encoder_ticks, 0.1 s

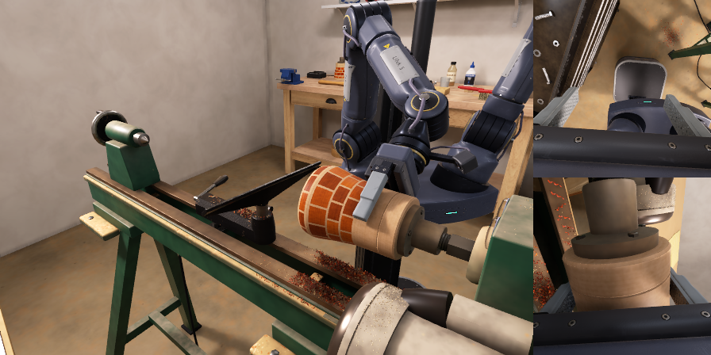R joints -32 25 -33 96 -72 43 3, 589 -339 1090, 57 -57 -59, 41 -43 80, 99. L joints -38 5 -15 82 -17 100 20, 376 192 1204, 0 0 -100, 0 -100 0, 110. Torso joints 500. Camera 1021 -511 1384, -91 3 -42, 6 100 -4
1684,2336,1669,3138,1234,2535,2078,99,1619,2110,1873,2983,1850,3186,2280,110,500

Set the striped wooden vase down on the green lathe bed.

1594,2402,1559,3253,866,2563,2483,89,1619,2110,1873,2983,1850,3185,2280,110,500
